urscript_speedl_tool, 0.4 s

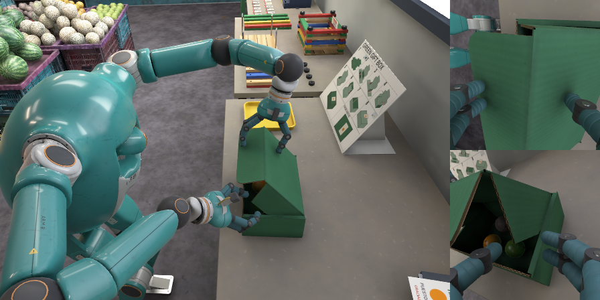R 36 656 575, 71 51 49, 31 40 -86, 45, tips 0 -35 145, 12 26 147, -12 27 147. L 83 594 757, -28 95 -11, 96 27 -8, 91, tips 0 54 145, 12 -53 146, -12 -53 147. Base. Camera 790, -2 63 78, 100 4 0

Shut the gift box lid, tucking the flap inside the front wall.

speedl(in_tool([0.020, 0.099, -0.086, 0.02, -0.11, 0.04]), a=5) # right
rq_move(159) # right
set_thumb([0.000, 0.019, 0.003]) # right
set_index([0.000, 0.000, 0.000]) # right
set_middle([0.000, 0.000, 0.000]) # right
speedl(in_tool([0.000, 0.000, 0.000, 0.00, 0.00, 0.00]), a=5) # left
rq_move(71) # left
set_thumb([0.000, 0.000, 0.000]) # left
set_index([0.000, 0.000, 0.000]) # left
set_middle([0.000, 0.000, 0.000]) # left
set_base([0.000, 0.000, 0.000])
